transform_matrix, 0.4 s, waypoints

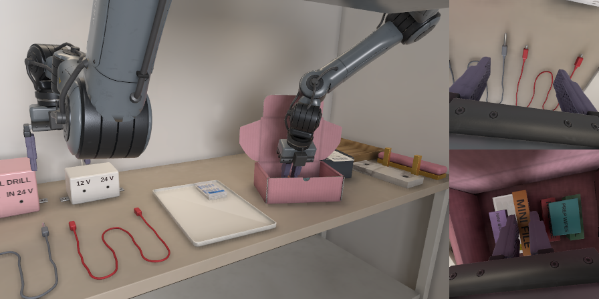R 442 -294 51, 36 -17 -92, -42 -91 0, 19. L 542 295 155, 0 0 -100, -4 -100 0, 94. Base. Camera -241 382 380, 81 -53 -26, -54 -84 3
right matrix: 0.833 -0.417 0.364 0.442 -0.383 -0.909 -0.165 -0.294 0.400 -0.002 -0.917 0.051; gripper: 0.019
left matrix: 0.999 -0.039 0.003 0.542 -0.039 -0.999 -0.003 0.295 0.003 0.003 -1.000 0.155; gripper: 0.094
base: 0.000 0.000 0.000

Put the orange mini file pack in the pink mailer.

right matrix: 0.830 -0.415 0.372 0.443 -0.380 -0.910 -0.168 -0.294 0.408 -0.002 -0.913 0.041; gripper: 0.034
base: 0.000 0.000 0.001
